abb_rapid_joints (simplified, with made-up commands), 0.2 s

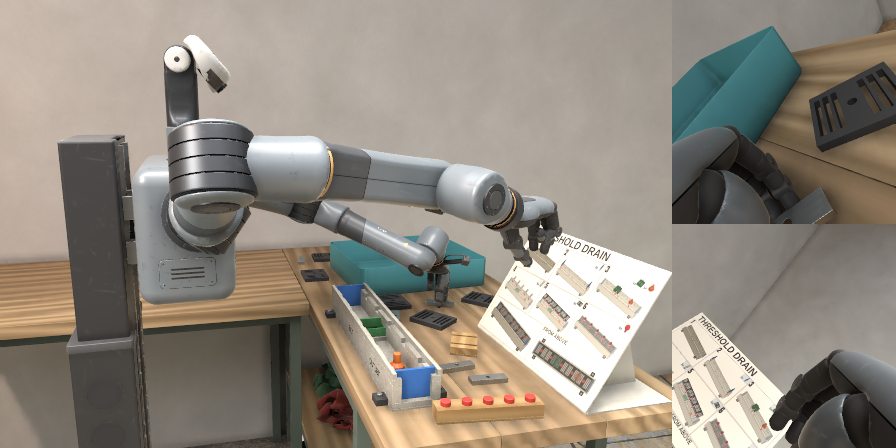R joints 54 116 -54 122 115 -14 -5, 589 -343 328, 45 21 -87, 79 36 50, 19, tips 17 29 124, 25 65 125, 6 64 124, -13 40 67. L joints 65 37 -80 61 44 -77 108, 726 264 17, 1 1 -100, -52 -85 -2, 17, tips 17 -27 124, 25 -61 125, 6 -62 124, -13 -40 64. Torso joints 655. Base. Camera 56 -1111 565, 25 94 -21, 97 -25 0
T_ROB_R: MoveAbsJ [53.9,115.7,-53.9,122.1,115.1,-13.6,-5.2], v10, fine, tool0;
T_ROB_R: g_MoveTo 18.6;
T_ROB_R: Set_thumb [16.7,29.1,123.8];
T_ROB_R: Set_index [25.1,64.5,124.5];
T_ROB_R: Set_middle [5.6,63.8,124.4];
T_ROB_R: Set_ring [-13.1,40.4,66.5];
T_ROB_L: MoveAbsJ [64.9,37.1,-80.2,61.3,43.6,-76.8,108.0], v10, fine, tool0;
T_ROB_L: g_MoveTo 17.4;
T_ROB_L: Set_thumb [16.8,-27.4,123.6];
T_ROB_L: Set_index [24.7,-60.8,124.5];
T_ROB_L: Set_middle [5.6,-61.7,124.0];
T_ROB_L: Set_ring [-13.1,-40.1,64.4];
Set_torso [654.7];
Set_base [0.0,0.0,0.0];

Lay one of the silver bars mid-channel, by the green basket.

T_ROB_R: MoveAbsJ [53.9,115.8,-53.9,122.2,115.2,-13.6,-5.3], v10, fine, tool0;
T_ROB_R: g_MoveTo 18.8;
T_ROB_R: Set_thumb [16.7,28.7,123.8];
T_ROB_R: Set_index [25.3,63.9,124.9];
T_ROB_R: Set_middle [5.6,63.0,124.3];
T_ROB_R: Set_ring [-13.3,40.3,66.2];
T_ROB_L: MoveAbsJ [65.3,38.2,-79.5,63.2,43.6,-78.2,107.8], v50, fine, tool0;
T_ROB_L: g_MoveTo 2.4;
T_ROB_L: Set_thumb [17.9,-44.1,119.1];
T_ROB_L: Set_index [23.8,-52.4,122.1];
T_ROB_L: Set_middle [5.6,-54.7,121.0];
T_ROB_L: Set_ring [-13.1,-40.1,61.4];
